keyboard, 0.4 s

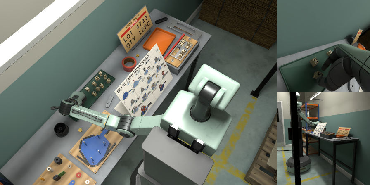R -411 1399 713, 0 100 2, 15 -2 99, 11, tips 20 35 148, 21 77 150, 8 52 90, -13 48 80. Base. Camera 2296, -2 87 50, 100 2 0

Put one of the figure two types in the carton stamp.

> f12 x7 thumb 1 5 0 index 2 -6 0
